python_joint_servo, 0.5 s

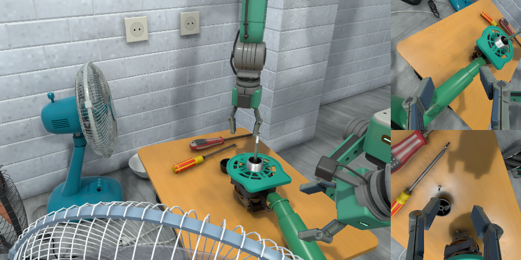R joints 96 5 6 90 -51 -9 4, 458 -281 348, 1 0 -100, -66 75 0, 50. L joints 86 1 11 56 62 -39 92, 605 92 402, 14 -70 -70, -57 -63 52, 70. Torso joints 37. Base. Camera 982 380 788, -43 -78 -46, -87 49 0
right.servo_j([1.676, 0.085, 0.113, 1.566, -0.882, -0.159, 0.077])
right.gripper.move(0.050)
left.servo_j([1.493, 0.018, 0.191, 0.982, 1.085, -0.688, 1.606])
left.gripper.move(0.070)
torso.move(0.037)
base.move(0.000, 0.000, 0.000)

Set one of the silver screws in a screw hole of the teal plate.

right.servo_j([1.678, 0.082, 0.111, 1.568, -0.882, -0.157, 0.079])
left.servo_j([1.494, 0.020, 0.192, 0.984, 1.085, -0.688, 1.604])
base.move(0.033, -0.020, -0.033)
